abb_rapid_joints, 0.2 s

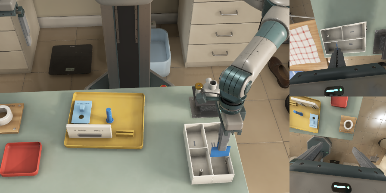R joints -14 125 19 128 -61 72 -137, 421 -384 271, 0 0 -100, 0 -100 0, 128. L joints 92 39 -97 80 -93 78 -48, 740 293 99, 14 0 -99, -99 -2 -14, 2. Torso joints 695. Camera 1346 25 1082, -64 3 -77, 4 100 0
T_ROB_R: MoveAbsJ [-13.5,124.8,19.2,127.5,-60.8,72.1,-137.1], vmax, fine, tool0;
T_ROB_R: g_MoveTo 128.0;
T_ROB_L: MoveAbsJ [91.9,39.3,-96.9,79.6,-92.9,78.2,-48.0], vmax, fine, tool0;
T_ROB_L: g_MoveTo 2.2;
Set_torso [694.8];

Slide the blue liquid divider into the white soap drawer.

T_ROB_L: MoveAbsJ [91.5,35.9,-96.8,72.2,-89.1,81.9,-52.6], vmax, fine, tool0;
T_ROB_L: g_MoveTo 0.0;
